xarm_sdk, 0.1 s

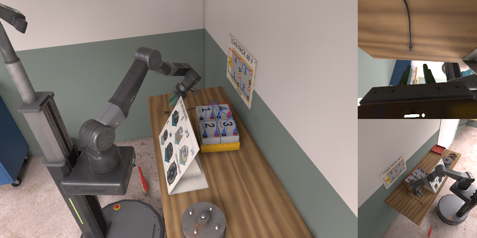R 327 522 103, -65 -6 -76, 25 -96 -14, 30. Base. Camera 525 -834 1013, -9 79 -61, 100 7 -6
arm.set_servo_cartesian([326.8, 521.5, 103.2, -169.2, 39.6, 21.6])
arm.set_gripper_position(229)
base.move(0.0, 0.0, 0.0)

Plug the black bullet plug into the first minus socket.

arm.set_servo_cartesian([304.7, 541.3, 79.1, -176.4, 43.5, 11.8])
base.move(0.0, 0.2, 0.0)
